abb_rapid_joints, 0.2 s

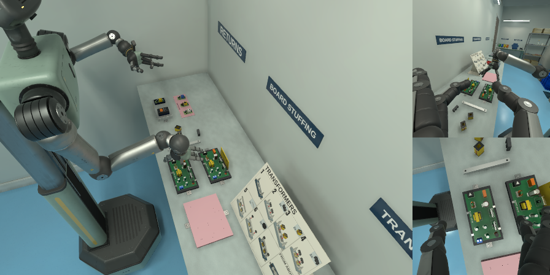R joints 6 -9 -1 106 44 -113 -30, 478 -138 157, 6 41 -91, 99 -16 -1, 126, tips 0 -76 145, 23 102 129, 0 74 147, -23 101 131. L joints -18 51 29 110 -69 44 123, 429 294 409, 33 -94 -9, -94 -33 -1, 39, tips 0 29 145, 23 -99 132, 0 -28 146, -23 -99 132. Torso joints 908. Base. Camera 346 -901 1125, 22 64 -73, 94 -33 0
T_ROB_R: MoveAbsJ [5.6,-8.9,-1.4,105.6,44.0,-112.8,-29.8], vmax, fine, tool0;
T_ROB_R: g_MoveTo 126.1;
T_ROB_R: Set_thumb [0.0,-75.7,145.1];
T_ROB_R: Set_index [23.0,102.2,129.1];
T_ROB_R: Set_middle [0.0,73.8,146.8];
T_ROB_R: Set_ring [-23.0,101.1,130.5];
T_ROB_L: MoveAbsJ [-18.3,51.0,29.4,109.6,-68.6,43.9,123.4], vmax, fine, tool0;
T_ROB_L: g_MoveTo 39.2;
T_ROB_L: Set_thumb [0.0,29.3,144.6];
T_ROB_L: Set_index [23.0,-98.9,132.5];
T_ROB_L: Set_middle [0.0,-27.6,146.3];
T_ROB_L: Set_ring [-23.0,-98.8,132.5];
Set_torso [908.1];
Set_base [0.0,0.0,0.0];

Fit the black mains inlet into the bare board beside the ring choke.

Stop;
